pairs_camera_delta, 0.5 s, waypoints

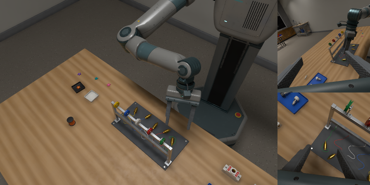R 167 133 886, -5 86 51, -96 -18 21, 80. L 473 105 621, -95 21 25, 5 -67 74, 128. Camera 927, -5 -61 -79

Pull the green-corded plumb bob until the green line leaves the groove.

R: position x=+0 y=-3 z=-2 rotation rx=+1.2 ry=+0.1 rz=-0.1 | L: position x=+0 y=+0 z=+0 rotation rx=-0.1 ry=+0.0 rz=+0.0
